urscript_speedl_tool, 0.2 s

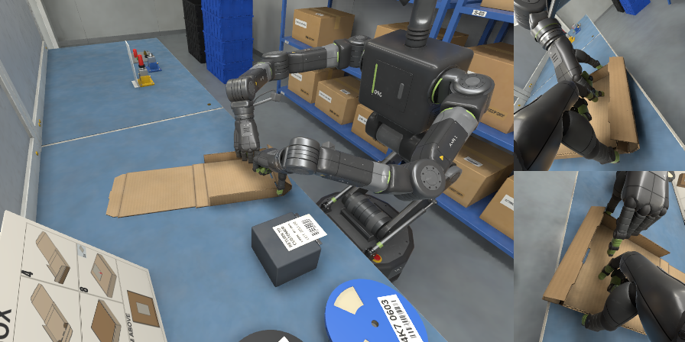R 3 562 765, 9 97 22, 11 21 -97, 45, tips 15 3 124, 15 82 125, 6 43 73, -10 40 65, -21 40 58. L 49 546 652, -11 98 17, 48 20 -85, 63, tips 14 7 124, 15 -98 125, 6 -43 74, -10 -40 66, -21 -39 59. Base. Camera 1386, 1 62 78, 100 -2 0

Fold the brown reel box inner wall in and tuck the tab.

speedl(in_tool([0.000, 0.000, 0.000, 0.00, 0.00, 0.00]), a=5) # right
rq_move(144) # right
set_thumb([0.000, 0.000, 0.000]) # right
set_index([0.000, 0.000, 0.000]) # right
set_middle([0.000, 0.000, 0.000]) # right
set_ring([0.000, 0.000, 0.000]) # right
set_little([0.000, 0.000, 0.000]) # right
speedl(in_tool([0.019, 0.003, -0.024, 0.48, -0.15, 0.41]), a=5) # left
rq_move(129) # left
set_thumb([0.000, 0.000, 0.000]) # left
set_index([0.000, 0.000, 0.000]) # left
set_middle([0.000, 0.000, 0.000]) # left
set_ring([0.000, 0.000, 0.000]) # left
set_little([0.000, 0.000, 0.000]) # left
set_base([0.000, 0.000, 0.00])
